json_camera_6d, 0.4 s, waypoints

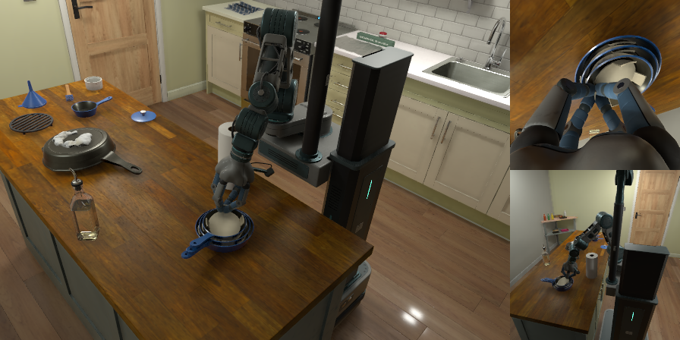R -90 103 1177, -31 86 41, -53 20 -82, 3, tips 0 -10 156, 11 0 157, 0 11 156, -10 0 157. Base. Camera 818, 5 -83 -56
{"arm": {"position": [-0.090, 0.103, 1.177], "rotation": [0.788, 0.471, -0.396, -0.532, 0.196, -0.824], "gripper": 0.003, "thumb": [0.000, -0.010, 0.156], "index": [0.011, 0.000, 0.157], "middle": [0.000, 0.011, 0.156], "ring": [-0.010, 0.000, 0.157]}, "base": [0.000, 0.000, 0.000]}

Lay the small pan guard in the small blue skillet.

{"arm": {"position": [-0.090, 0.102, 1.176], "rotation": [0.789, 0.470, -0.396, -0.531, 0.195, -0.825], "gripper": 0.001, "thumb": [0.000, -0.012, 0.156], "index": [0.013, 0.000, 0.157], "middle": [0.000, 0.014, 0.156], "ring": [-0.012, 0.000, 0.157]}, "base": [0.000, 0.000, 0.000]}
